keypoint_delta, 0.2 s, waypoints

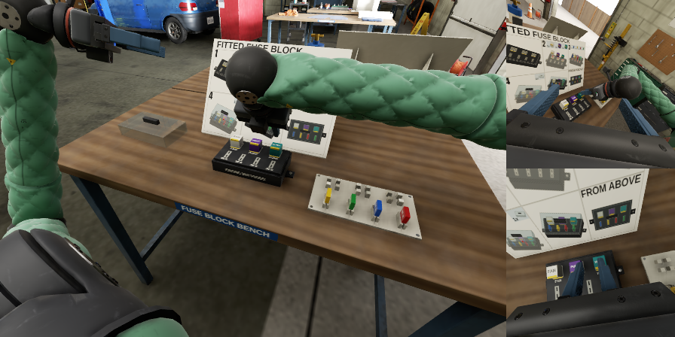R 41 289 503, 21 81 56, 94 0 -35, 26. L -189 102 495, 94 28 19, 27 -28 -92, 110. Camera 407, 0 63 77, 100 0 0

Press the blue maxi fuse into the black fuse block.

R540499469496501501504501497 L500500500500500500500500500
